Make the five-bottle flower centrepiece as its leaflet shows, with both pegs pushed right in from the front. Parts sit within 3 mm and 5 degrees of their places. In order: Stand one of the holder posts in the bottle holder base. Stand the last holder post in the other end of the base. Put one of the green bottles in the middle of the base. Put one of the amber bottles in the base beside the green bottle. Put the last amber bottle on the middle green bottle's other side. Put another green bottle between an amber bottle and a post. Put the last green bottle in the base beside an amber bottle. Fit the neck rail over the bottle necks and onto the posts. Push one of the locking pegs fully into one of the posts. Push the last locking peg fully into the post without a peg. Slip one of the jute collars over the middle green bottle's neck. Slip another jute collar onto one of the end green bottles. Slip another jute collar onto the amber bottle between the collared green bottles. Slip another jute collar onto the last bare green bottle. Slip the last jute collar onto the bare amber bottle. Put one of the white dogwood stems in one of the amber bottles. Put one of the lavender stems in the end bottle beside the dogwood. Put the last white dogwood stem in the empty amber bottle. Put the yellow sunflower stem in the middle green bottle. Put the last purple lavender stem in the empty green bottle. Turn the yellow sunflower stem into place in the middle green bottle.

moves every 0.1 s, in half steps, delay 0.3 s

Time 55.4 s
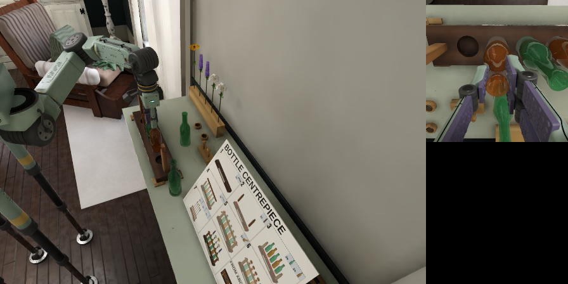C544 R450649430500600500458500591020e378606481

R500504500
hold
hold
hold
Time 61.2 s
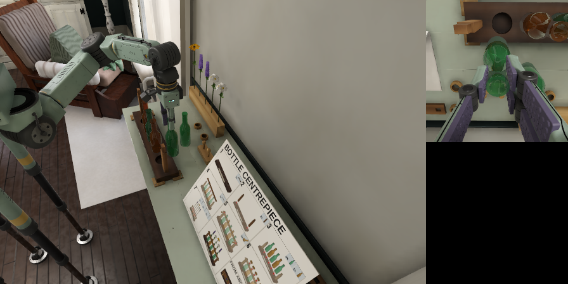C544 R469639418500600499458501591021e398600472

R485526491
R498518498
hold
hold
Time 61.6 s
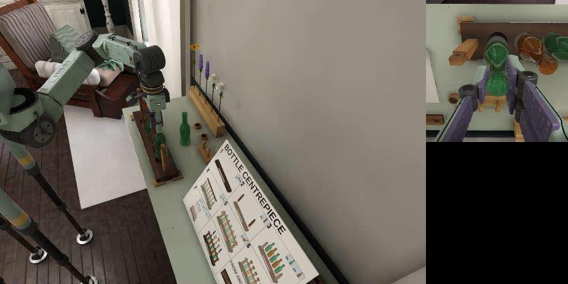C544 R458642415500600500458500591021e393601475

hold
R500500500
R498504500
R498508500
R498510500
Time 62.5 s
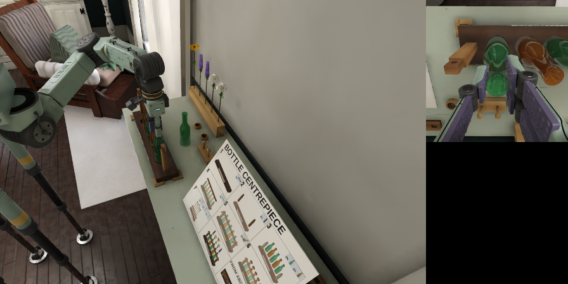C544 R457646415500600500458500591021e393603476

R500510500
R500510500
R500510500
R500512500500500500519
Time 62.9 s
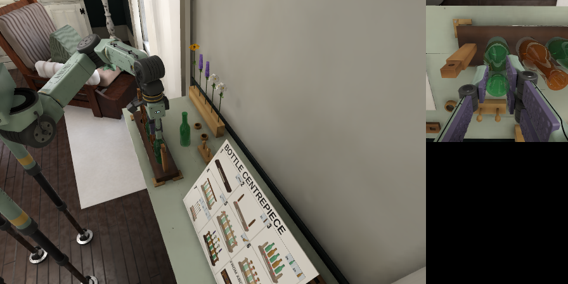C544 R457648415500600500458500591021e393604476

R500510500
hold
R500502500
hold
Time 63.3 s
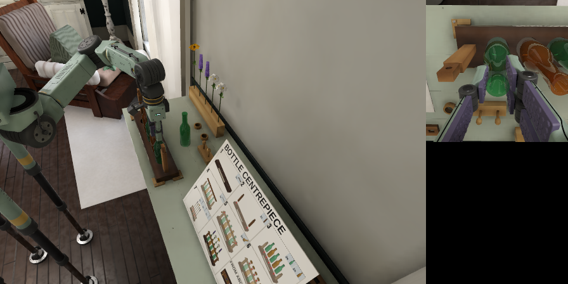C544 R457651415500600500458500591022e393605477

hold
hold
hold
hold
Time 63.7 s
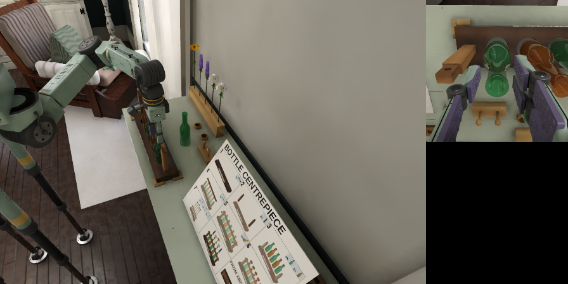C544 R457651415500600500458500591040e393606477

R500478500e496484496
R500456502
R502446504
R507450510500500500503
R518462525
R531472544
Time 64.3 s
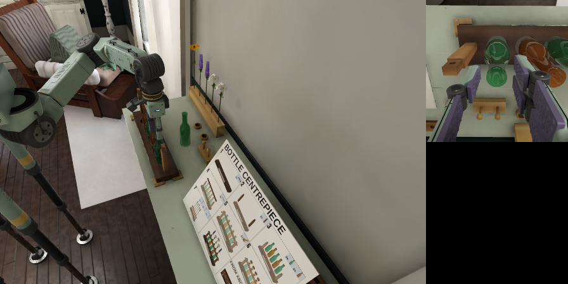C544 R457645416500600500458500591040e392603476

R547486567e500500500
R558494582
R562498590502500500500
R562502588
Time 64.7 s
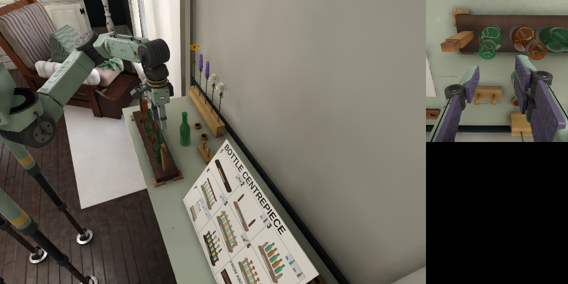C544 R462638422500600499458501591043e393601475

R553510579
R540518559e514508497
R525524536
R513526517
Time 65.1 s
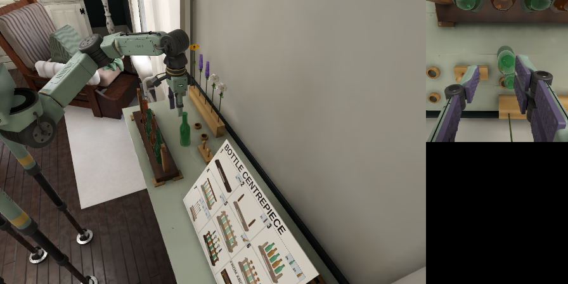C544 R475638441499600499458500591043e395603475

R504518504
hold
hold
R500500500
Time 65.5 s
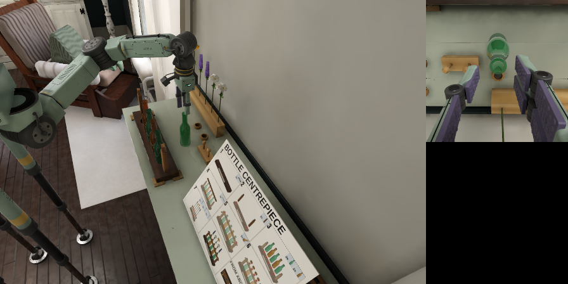C544 R479642447499600500458500591043e397606475

R500504500
R498520500
R496536500
R498544502
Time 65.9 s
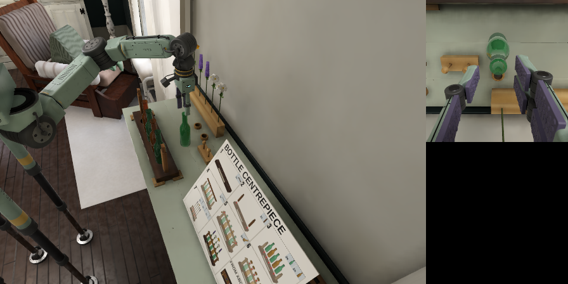C544 R479643447500600500458500591043e397606475

R500542500
R500532500
R500522500500500500470e498504502
R500512500
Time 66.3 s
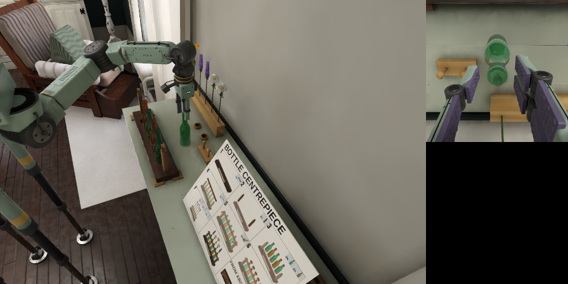C544 R479650447500600500458500591043e396610476

R500506500
hold
hold
hold
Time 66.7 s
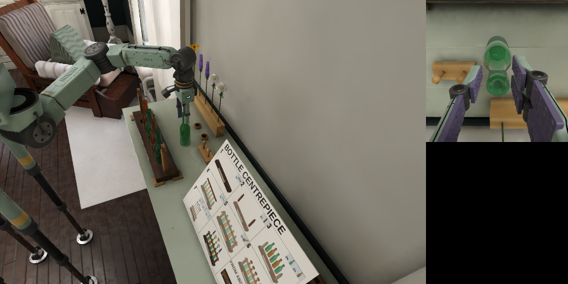C544 R479654447500600500458500591032e396612477

R498482502
R492466505
R481458517500500500490
R466462532
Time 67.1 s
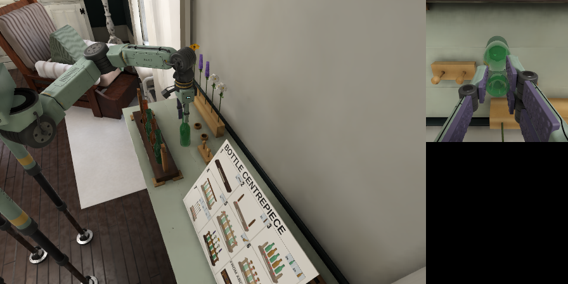C544 R479654447500600500458500591021e396612477

R447470552e437486518
R430474565e413466516
R425478571500500500500e407468514
R425480571e413488514
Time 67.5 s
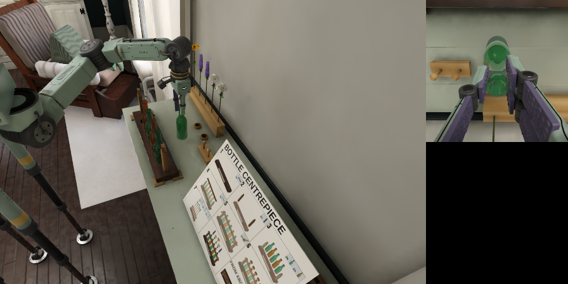C544 R474646452500600500458500591020e392609478

R421482574e417498512
R420484568e420502507
R422484555e424504505
R427488541e430502501
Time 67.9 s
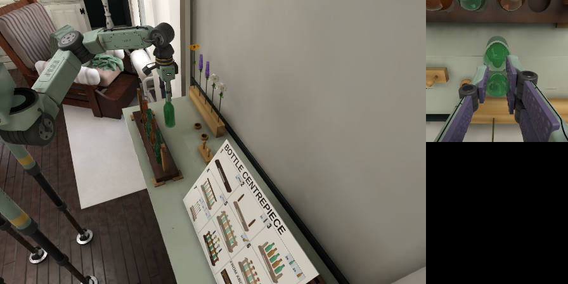C544 R458642467501600500458500591020e374605481

R433492523e433488492
R442496504e437478486
R445504490e441482486
R449514481e445496490
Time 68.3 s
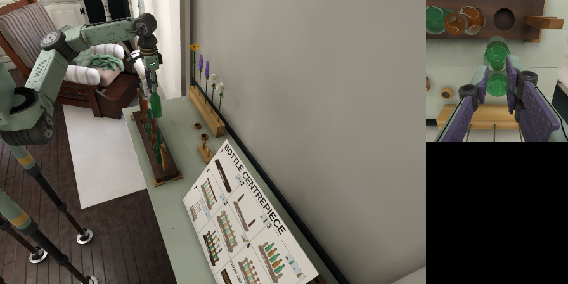C544 R442639478501600500458500591020e357605483

R465522484
R485524491
R496518498
hold
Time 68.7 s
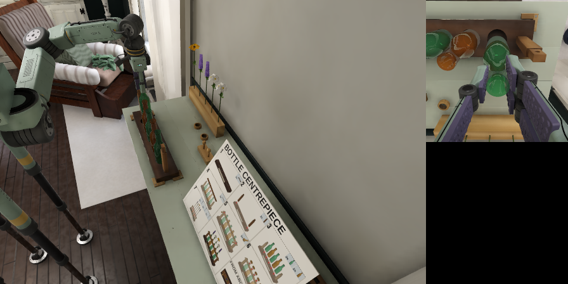C544 R432641476500600501458500591020e344602480

hold
hold
R500502500
R500506500
R500510500
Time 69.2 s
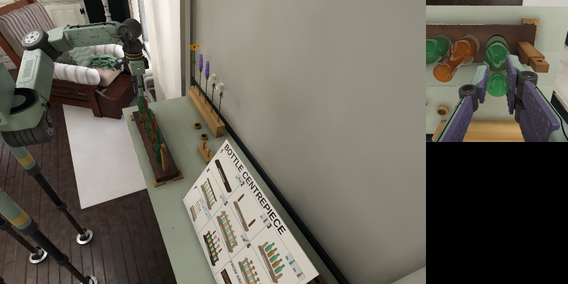C544 R430644475500600500458500591020e342605480

R500512500
R500512500
R500510500
R500510500
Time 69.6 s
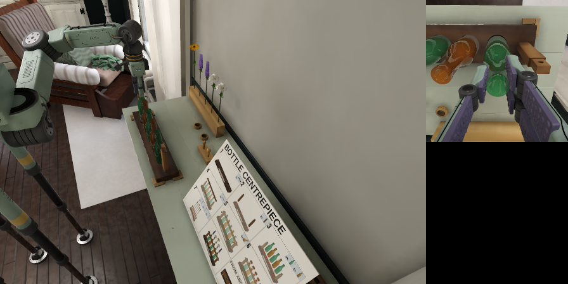C544 R430646475500600500458500591020e342605480

R500510500
R500510500
R500510500
R500512500
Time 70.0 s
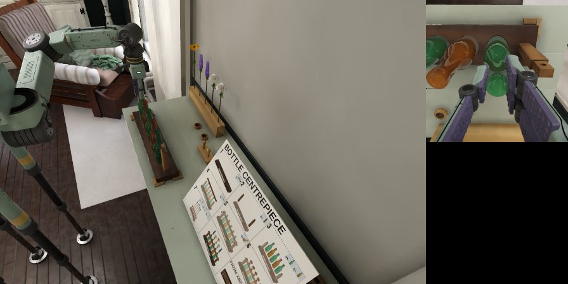C544 R430648475500600500458500591020e342607481

R500510500500500500519
R500508500
hold
hold
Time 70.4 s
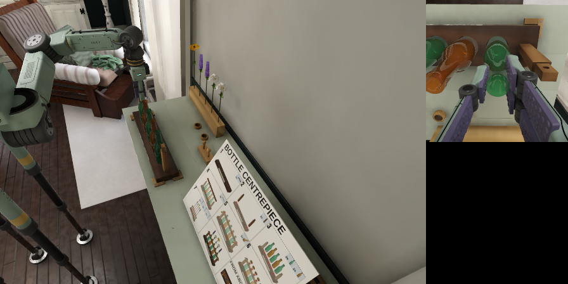C544 R430651475500600500458500591020e341608481

hold
hold
hold
hold
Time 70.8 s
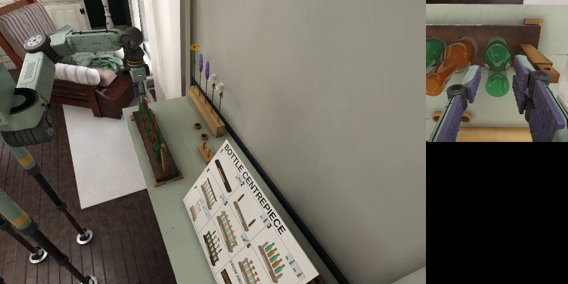C544 R430651475500600500458500591040e341609481

R500480500
R500458498e504476494
R502444496500498500500e505468492
R505448490500496500522e511468491
R520460471500490500500e524468492
R535472448498484500500e536466494
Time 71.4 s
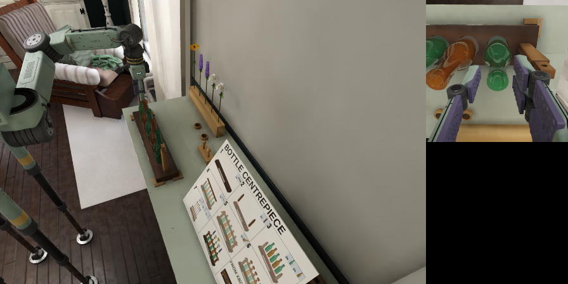C544 R430647475500600500458500591040e342606481

R547484425498474500500e548464493
R554494412498466498500e555462490
R558500406498460498500e568480497
R560502404496456498500e578496503
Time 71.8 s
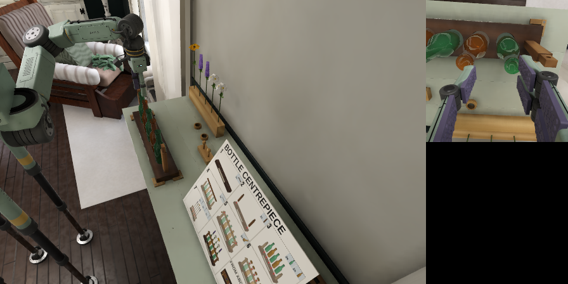C544 R434638469500600499451501587055e346599479

R558502406496456498500e586510504
R560502404494454498500e586504496
R560500404494452500500e592504490
R558500406496454500500e595512488
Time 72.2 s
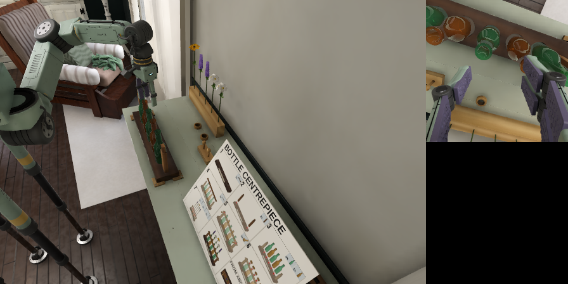C544 R445638450501600498429502571062e360594478

R558500408496458498500e595512482
R556502412496464498500e589510476
R549500419496470498500e584514474
R540500433498480500500
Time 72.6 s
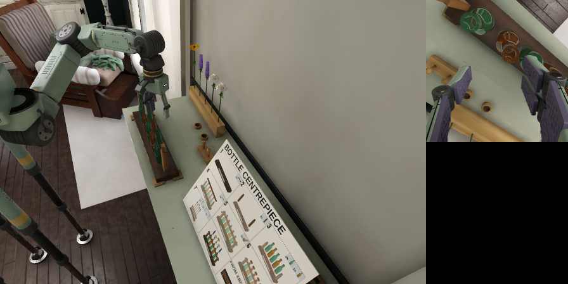C544 R458638429501600496410503543062e381595476

R531500450498486500500
R522500466498492498500
R511500483
hold
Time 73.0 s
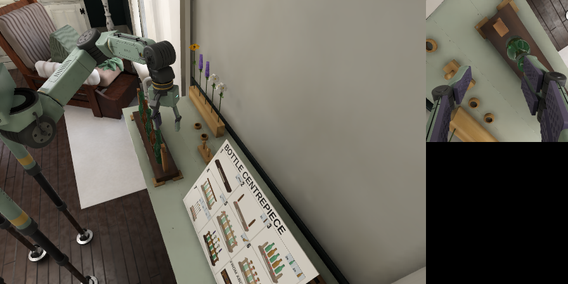C544 R468638413502600495403504522062e398597471

R500500500500500500500
hold
hold
B507498500
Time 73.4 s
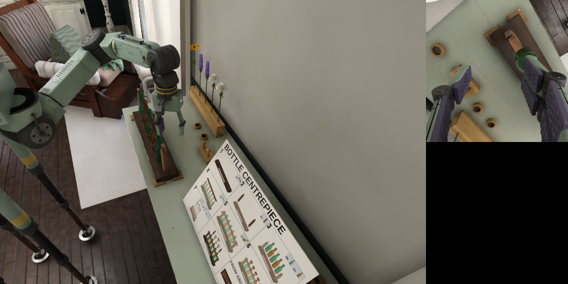C544 R471638408503600494402504519062e402596468

B520495500
B536492500
B548490499
B556488499
B560487499
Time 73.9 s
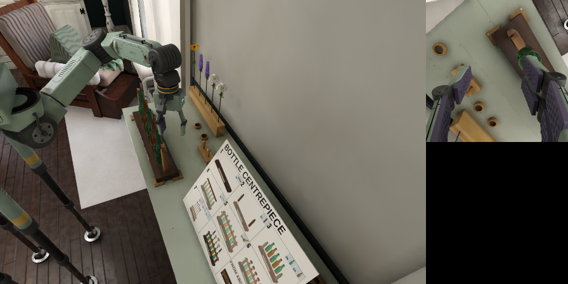C544 R474637408504600494402505519062e405596469

B559487500
B553488500
B544490500
B531493499
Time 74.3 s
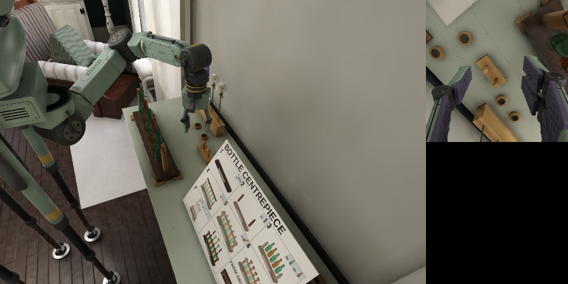C544 R497638413503600494402504519062e427596474

B515497500
hold
hold
hold
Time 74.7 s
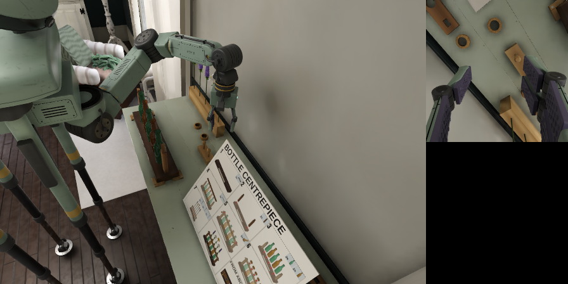C544 R517638417503600494402504519062e447596478

hold
hold
hold
R511510487500498500500
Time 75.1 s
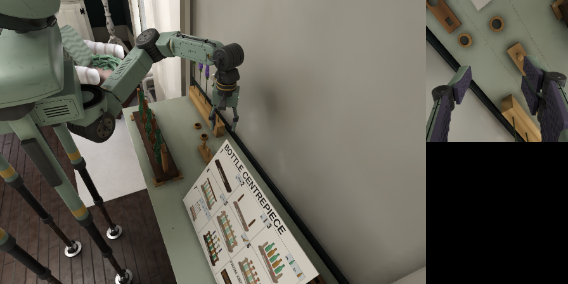C544 R517638417503600494402504519062e447596478

R526524472500494500500
R541538453500488502500e558522474
R550546442502484502500e574536465
R557554432502480502500e577528453
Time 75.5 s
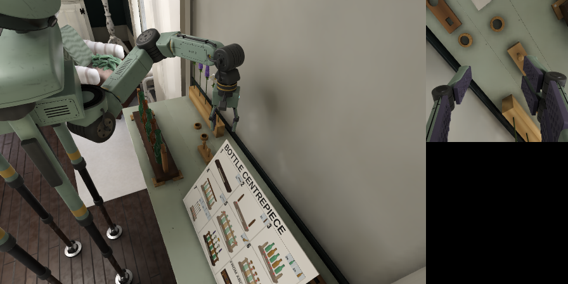C544 R517638417503600494402504518062e448597478

R561556432502476502500
R559554432502472500500
R559554432502470500500
R561556430502470500500
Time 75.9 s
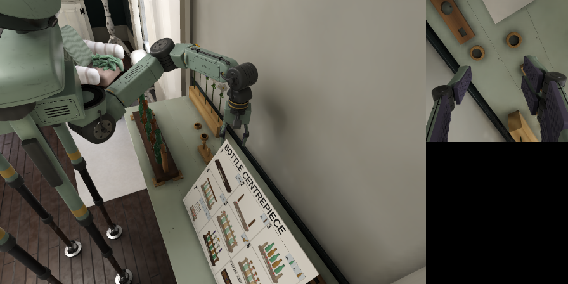C544 R528648405502600495400502508062e463602470

R561556430502470500500e559520428
R561556432502470500500e555520424
R561554432502472500500e551526420
R559554432502474500500e546532419
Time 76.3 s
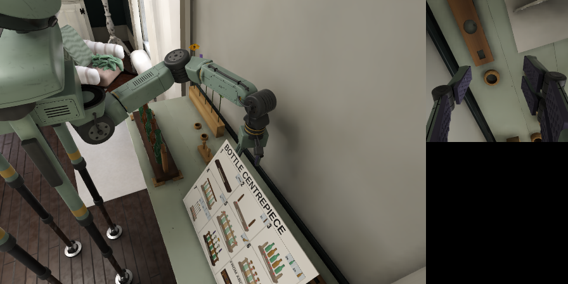C544 R540659391501600498401500487062e477606456

R556554436502478500500e539532421
R547550449500484498500e529520432
R535548459500488498500e520518446
R523540478500492498500
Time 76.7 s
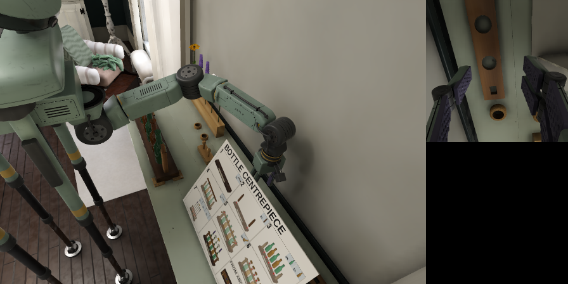C544 R553671376499600499406499467062e488611439

R511534489500496498500
R504518498
R500506500
hold
